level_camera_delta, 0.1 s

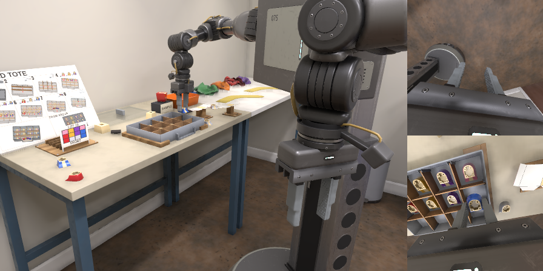R -91 338 1338, -1 100 0, 58 0 81, 31. L 170 274 410, 0 100 0, -95 0 -32, 46. Base. Camera 425, 0 33 94, 100 -1 0

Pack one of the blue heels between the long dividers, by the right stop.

R500504500500500500494 L500500500 B500500500
